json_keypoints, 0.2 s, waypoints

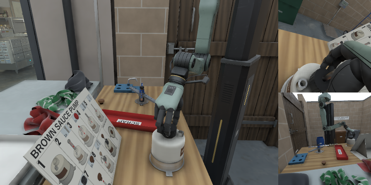R -26 471 159, 0 0 -100, -9 100 0, 62, tips 20 11 149, 31 92 150, 8 92 150, -13 49 80. Base. Camera -317 974 531, 62 -69 -38, -74 -67 1
{"arm": {"points": [-25.6, 470.9, 279.2, -22.3, 430.4, 159.0, -30.0, 512.4, 159.4], "thumb": [19.7, 10.5, 148.5], "index": [30.7, 91.5, 149.9], "middle": [7.8, 92.2, 149.5], "ring": [-13.5, 48.8, 80.1]}, "base": [0.0, 0.0, 0.000]}

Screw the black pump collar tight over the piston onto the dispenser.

{"arm": {"points": [-26.0, 471.5, 278.6, -23.0, 432.6, 158.6, -29.7, 510.6, 158.6], "thumb": [19.6, 10.6, 148.5], "index": [30.7, 86.5, 149.9], "middle": [7.8, 88.2, 149.6], "ring": [-13.5, 48.7, 80.1]}}
